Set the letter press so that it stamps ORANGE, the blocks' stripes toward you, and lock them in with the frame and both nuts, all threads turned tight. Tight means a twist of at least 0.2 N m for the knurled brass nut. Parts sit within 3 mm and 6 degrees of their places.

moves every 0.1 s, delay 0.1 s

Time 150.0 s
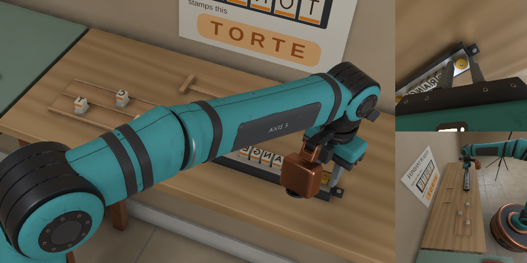C546 R568718431500600500571500429033

R499498499500497500500
R499499499500477500500
R499498499500455500500
R499499499500437500500
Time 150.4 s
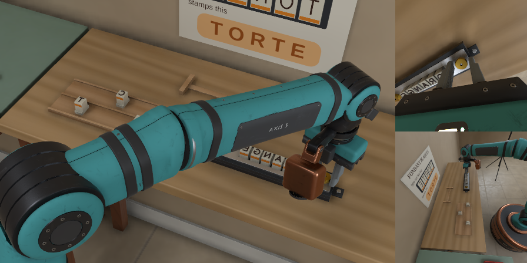C546 R569718431500600500579500439033

R498498499500431500500
R498498500500429500500
R499498500500429500500
R499499500500429500500
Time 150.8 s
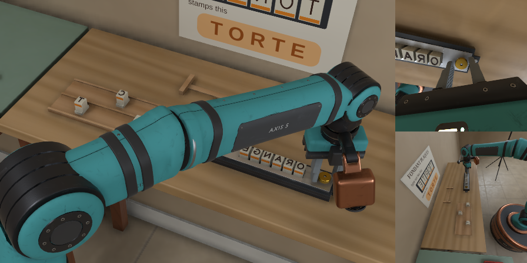C546 R568718431500600500599500514033

R499499499500430500500
R499499499501430500500
R499498499501430500500
R499498499501429500500
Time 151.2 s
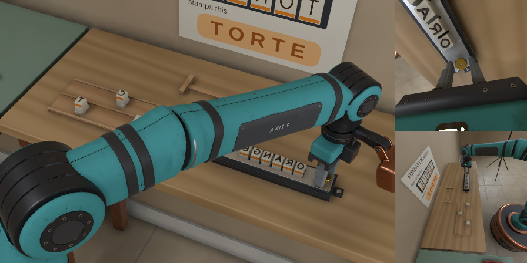C546 R569718431499600500556501583033

R499498499500429499500
R498498499501429499500
R498498499501430499500
R499498500501430500500
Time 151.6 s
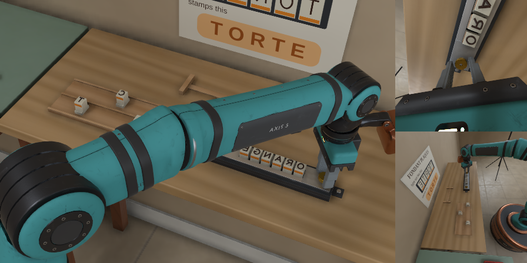C546 R568718431500600500476500597033

R499499500500430500500
R499499500500429500500
R499499499500429500500
R499498499500429500500
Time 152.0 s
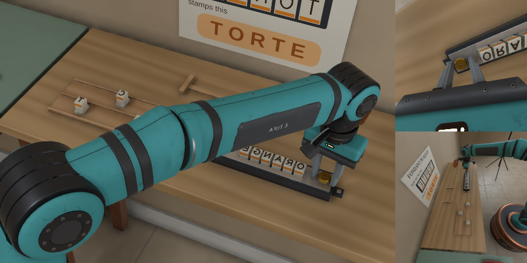C546 R568718431500600500412500548033

R499498499500430500500
R499498499500430500500
R499498499500429501500
R499498500500429501500
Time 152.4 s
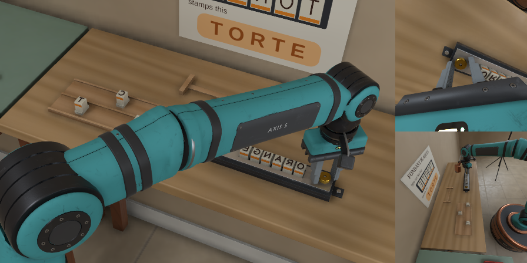C546 R568718431501600500406501467033

R499498500500429501500
R499499500500430500500
R499499499500430500500
R499499499500430500500
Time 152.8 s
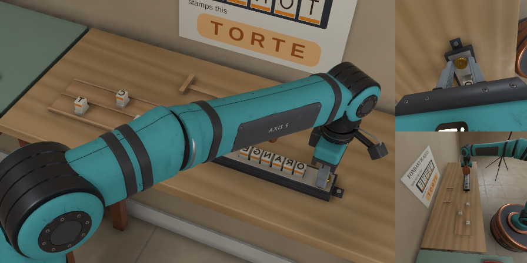C546 R568718431500600500461500408033

R499498499500433500500
R499498500500452500500
hold
hold
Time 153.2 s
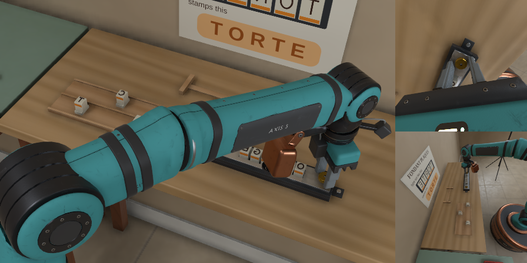C546 R569718431500600500530500405033

hold
R499498499500500500500
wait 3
R499499499500500500487
hold
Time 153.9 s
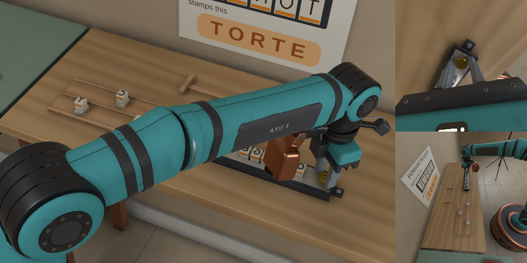C546 R569718431500600500533500406033

hold
hold
R499499500500513500500
R499499500500535500500
R499499500500555500500
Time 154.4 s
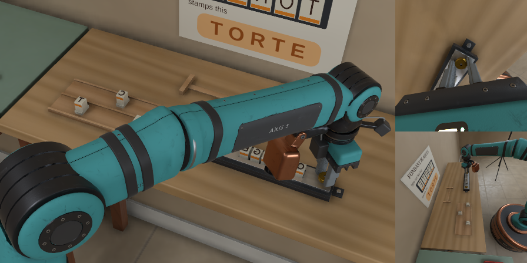C546 R569718431500600500530500405025

R499499500500566500500
R499499500500569500500
R499499499500570500500
R499499499500570500500
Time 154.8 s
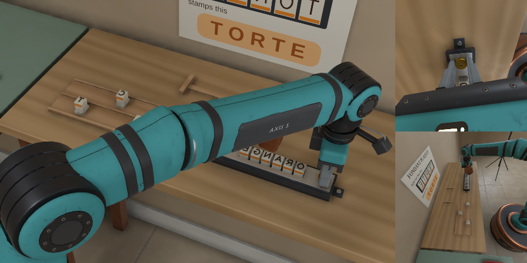C546 R569718431500600500462500408025

R499499499500571499500
R499499499500571499500
R498499499500571499500
R498499500500571499500
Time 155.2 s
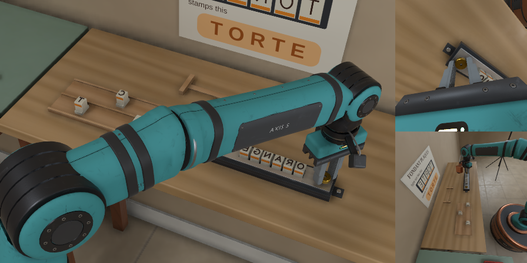C546 R569718431500600500406500466025

R498499500500571499500
R498499499500570499500
R499499499500570499500
R499499499500570500500
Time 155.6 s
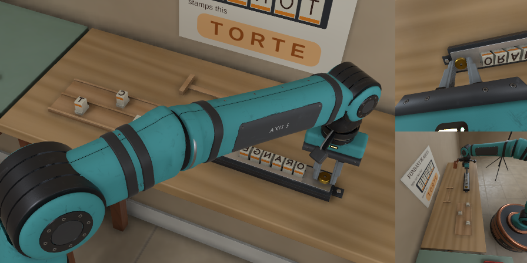C546 R569718431500600500412500547025

R499499499500571500500
R498499499500571500500
R498499500500571500500
R498499500499571500500
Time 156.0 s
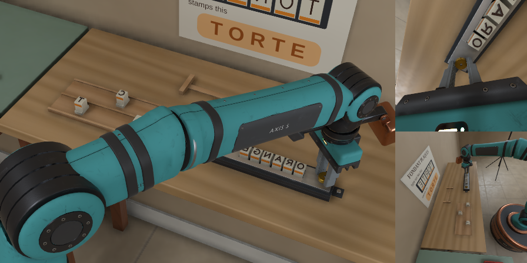C546 R569718431500600500475500597025

R498499500499570500500
R498499499499570500500
R498499499500570500500
R498499499500571500500
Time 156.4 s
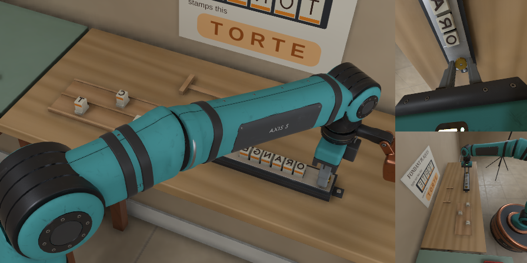C546 R569718431500600500555500583025

R498499499500571500500
R498499500500571501500
R498499500500571501500
R498499500500567501500
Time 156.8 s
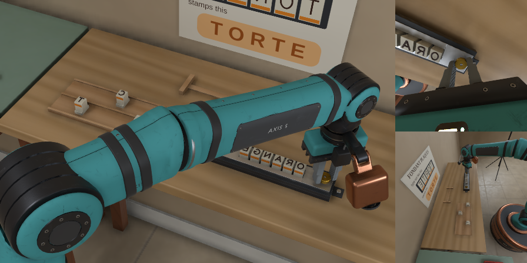C546 R569718431501600500599499515025

R498499500500562501500
R498499500500551501500
R498499500500537501500
R498499500500522501510
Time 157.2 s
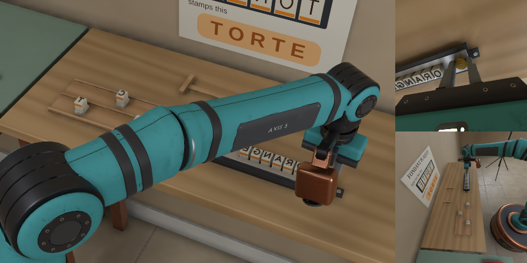C546 R569718431501600500583499444025

R499498499501511501508
R499498499
hold
R499498500500488500500
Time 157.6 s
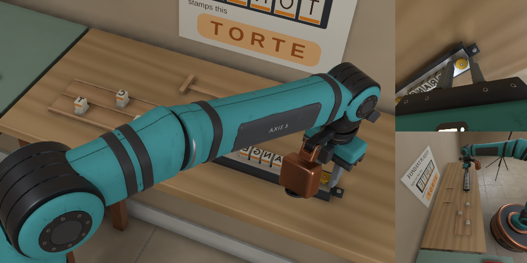C546 R568718431500600500570500429033

R499499500500466500500
R499499500500446499500
R499499499500436499500
R499498499500433499500
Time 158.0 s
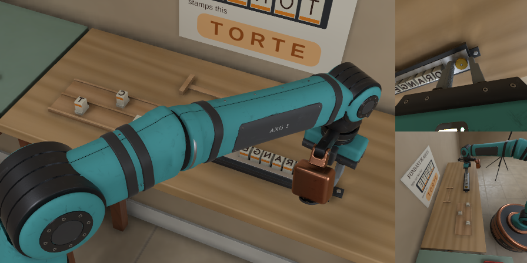C546 R569718431499600500588501453033

R499498499500432500500
R499498499500431500500
R498498499500431500500
R498498499500432499500
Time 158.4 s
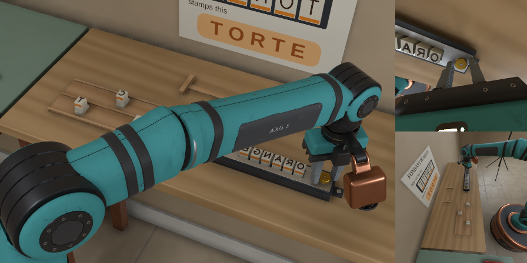C546 R569718431499600500595501530033

R498498500500432499500
R499499500501432500500
R499499500501432500500
R499499499501432500500
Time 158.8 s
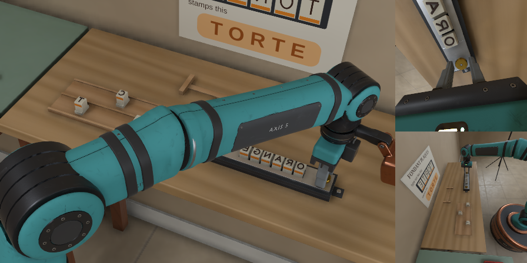C546 R568718431500600500544501590033

R499498499500432499500
R499498499500432499500
R499498499500432500500
R499498499500444500500
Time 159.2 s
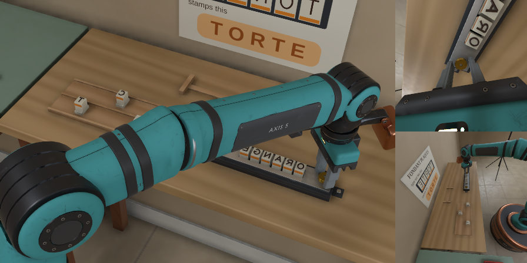C546 R568718431500600499466501594033

R499498499501465500500
hold
hold
hold
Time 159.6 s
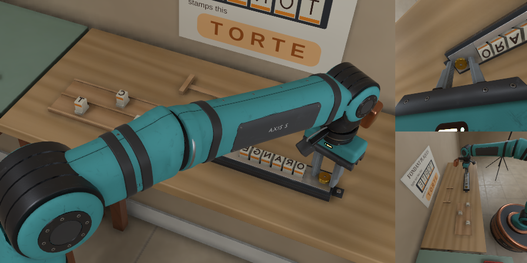C546 R568718431500600500424500566033

hold
R499499500500500500482
hold
hold
hold
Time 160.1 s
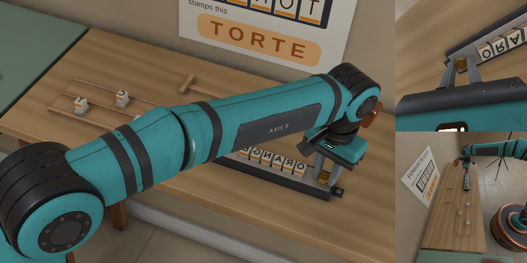C546 R569718431500600500424500565025

R499498500500504500500
R499498500500521500500
R499498500500542500500
R499498500500557500500
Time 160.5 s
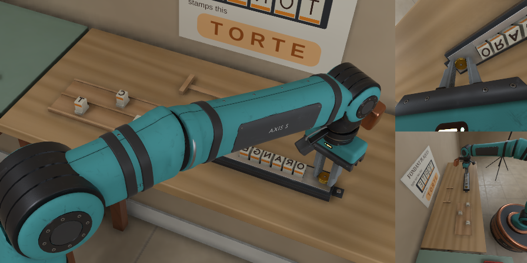C546 R569718431500600500433500574024

R499498500500563500500
R499498500500565500500
R499498500500565500500
R499498499500565500500
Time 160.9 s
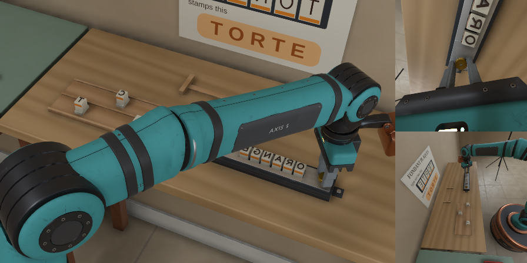C546 R569718431500600500499500600024

R499498499500565500500
R499498499500565500500
R499498499500564500500
R499498500500560500500
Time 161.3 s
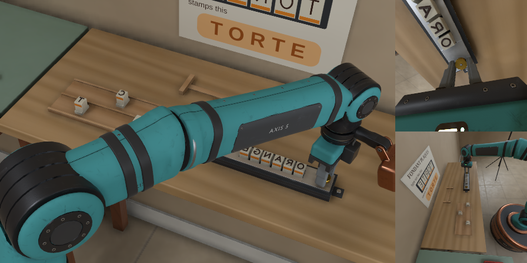C546 R569718431500600500569500573024

R498498500500554500500
R498498499500546500500
R498498499500539500500
R499498499500531500500
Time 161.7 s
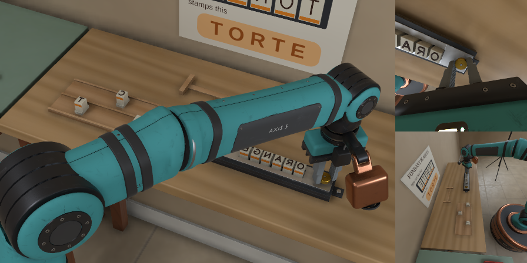C546 R569718431500600500598500519024

R498498499500525501500
R498498499500519501500
R498498499500514501500
hold
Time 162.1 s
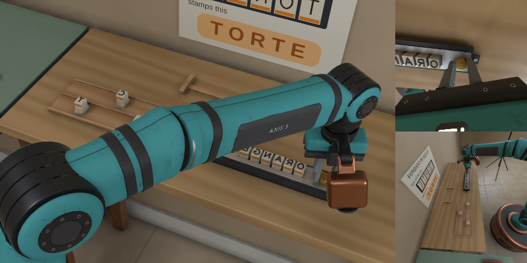C546 R569718431500600500600500491025

R499498500500504500500
hold
hold
hold
R499498500500505500500
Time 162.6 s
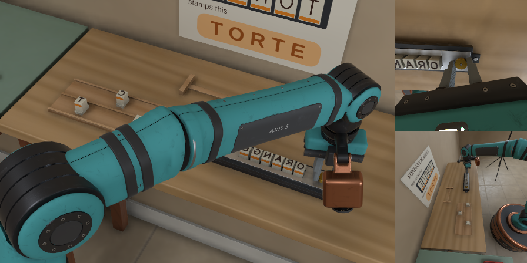C546 R569718431500600500599500487025

R498498500500509500500
R498498500500512500500
R498498499500513500500
hold
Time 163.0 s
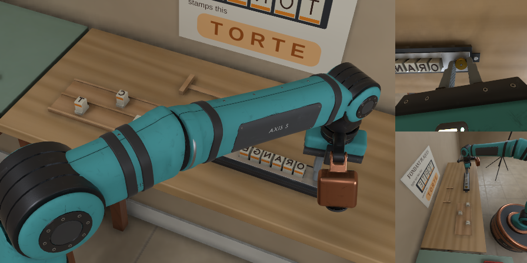C546 R569718431500600500597500477025

hold
hold
hold
R498498499500505500500
R498498499500510500500
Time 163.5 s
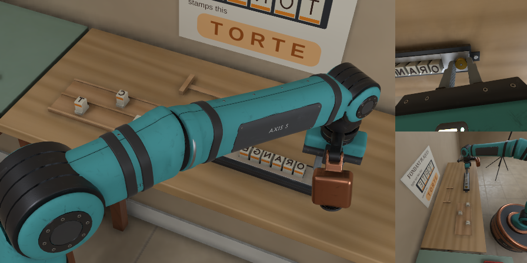C546 R569718431500600500596500472025

R498498500500513500500
R498499500500514500500
R499499500500514501500
R498499499500513501500
